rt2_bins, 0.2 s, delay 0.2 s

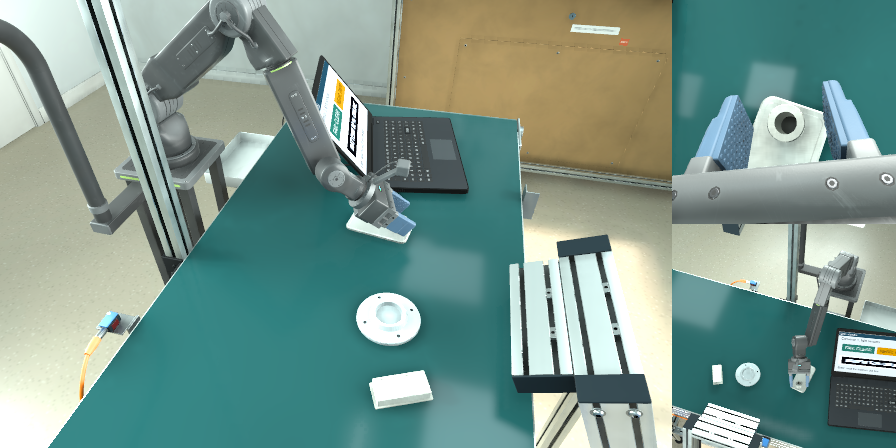R 559 -48 45, 74 25 -62, 32 -95 0, 58. Camera 625 -793 655, -21 73 -65, 96 26 -1

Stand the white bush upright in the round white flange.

0 128 128 128 128 128 128 254
